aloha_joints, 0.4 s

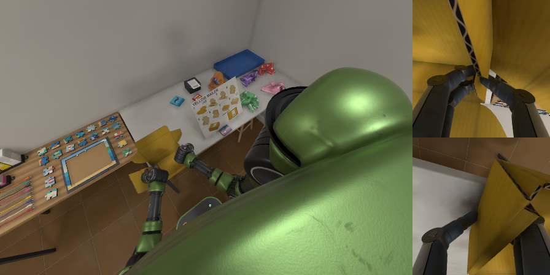R joints -19 -6 92 -41 -71 -78, 485 -151 24, 28 12 -95, -37 93 1, 8, tips 0 -12 143, 12 17 145, -12 9 143. L joints -32 -5 90 -46 -76 -42, 510 70 48, 58 -18 -80, 14 98 -13, 0, tips 0 5 142, 12 -10 147, -12 -6 147. Torso joints 716. Base. Camera 85 -40 925, 41 -30 -86, -59 -80 0
[-0.554, -0.089, 1.578, -0.804, -1.319, -0.740, 0.00, 0.000, 0.005, 0.142, 0.012, -0.010, 0.147, -0.012, -0.006, 0.147, -0.331, -0.111, 1.607, -0.717, -1.248, -1.359, 0.06, 0.000, -0.012, 0.143, 0.012, 0.017, 0.145, -0.012, 0.009, 0.143, 0.716, 0.000, 0.000, 0.000]

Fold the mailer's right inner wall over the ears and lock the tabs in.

[-0.550, -0.080, 1.559, -0.802, -1.317, -0.744, 0.00, 0.000, -0.011, 0.134, 0.012, 0.009, 0.137, -0.012, 0.012, 0.138, -0.356, -0.203, 1.638, -0.802, -1.148, -1.013, 0.00, 0.000, 0.005, 0.137, 0.012, 0.007, 0.143, -0.012, -0.009, 0.134, 0.716, 0.000, 0.000, 0.000]
